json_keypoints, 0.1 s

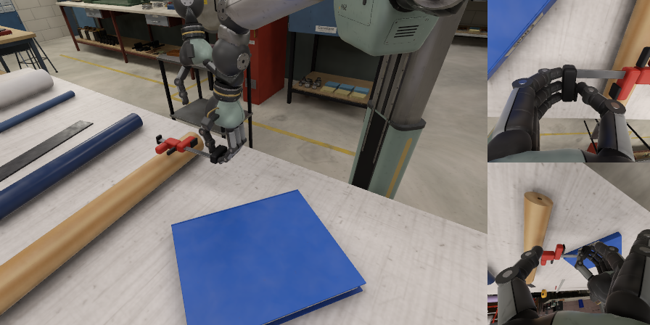R 603 118 199, -1 36 -93, -96 25 11, 84, tips 0 -52 145, 23 102 130, 0 50 147, -23 102 130. L 579 274 120, 19 -1 -98, 79 -60 16, 20, tips 0 21 144, 23 -17 146, 0 -17 146, -23 -17 146. Camera 598 833 510, -11 -78 -61, -98 17 -4
{"right": {"points": [604.6, 75.3, 311.2, 653.4, 105.2, 193.5, 553.3, 131.6, 204.8], "thumb": [0.0, -51.8, 144.7], "index": [23.0, 101.6, 130.1], "middle": [0.0, 50.1, 146.7], "ring": [-23.0, 101.6, 130.1]}, "left": {"points": [556.2, 275.6, 237.4, 594.9, 262.1, 122.9, 563.4, 286.2, 116.4], "thumb": [0.0, 21.0, 144.4], "index": [23.0, -16.8, 146.3], "middle": [0.0, -16.8, 146.1], "ring": [-23.0, -16.9, 145.8]}}

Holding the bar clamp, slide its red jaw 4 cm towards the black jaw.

{"right": {"points": [613.2, 80.7, 302.4, 663.8, 119.7, 188.1, 560.7, 135.2, 195.6], "thumb": [0.0, -52.0, 145.1], "index": [23.0, 102.9, 129.1], "middle": [0.0, 50.7, 146.7], "ring": [-23.0, 102.9, 129.1]}, "left": {"points": [546.3, 280.5, 238.2, 578.0, 268.7, 122.4, 560.7, 286.9, 118.6], "thumb": [0.0, -9.2, 128.9], "index": [23.0, -0.1, 139.7], "middle": [0.0, -0.7, 139.6], "ring": [-23.0, -1.1, 139.6]}}
